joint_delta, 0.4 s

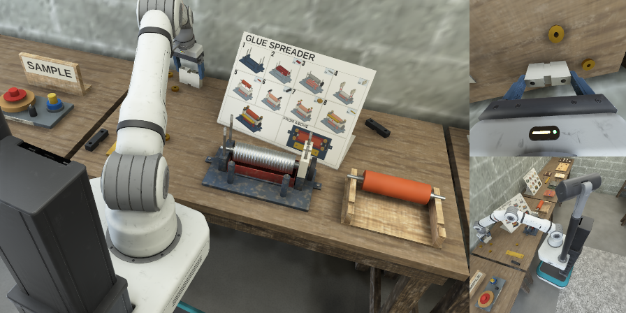R joints -23 57 62 -7 50 30, 748 272 54, 21 -1 -98, 5 100 0, 88. Torso joints 487. Base. Camera -356 -367 794, 69 27 -67, 42 -91 6

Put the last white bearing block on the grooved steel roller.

R500490503501507499488 B500500500
